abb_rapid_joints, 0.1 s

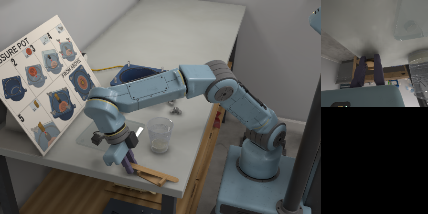R joints -55 39 -23 63 -15 125 172, 415 423 17, -42 1 -91, -2 -100 0, 18. Torso joints 255. Camera 132 1173 732, 22 -81 -55, -96 -29 3
MoveAbsJ [-55.5,39.4,-23.0,62.5,-14.9,125.3,172.1], vmax, fine, tool0;
g_MoveTo 18.2;
Set_torso [255.0];

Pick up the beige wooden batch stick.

MoveAbsJ [-55.5,39.3,-23.1,62.6,-14.7,125.2,172.3], vmax, fine, tool0;
g_MoveTo 0.5;
